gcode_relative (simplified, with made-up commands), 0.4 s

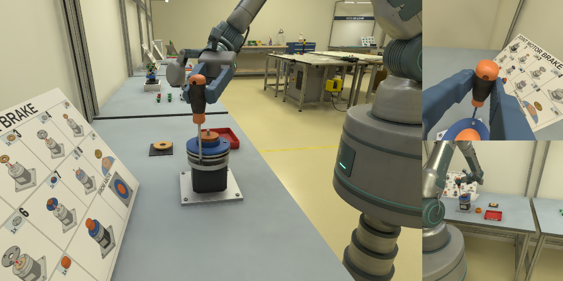R 579 298 258, 16 90 -40, 99 -17 -1, 32. Base. Camera 438 813 376, 18 -91 -38, -98 -19 0

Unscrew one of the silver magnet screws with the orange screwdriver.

G91 G1 X-0.5 Y0.2 Z0.6 A-24.4 B4.3 C-0.7 S21.6
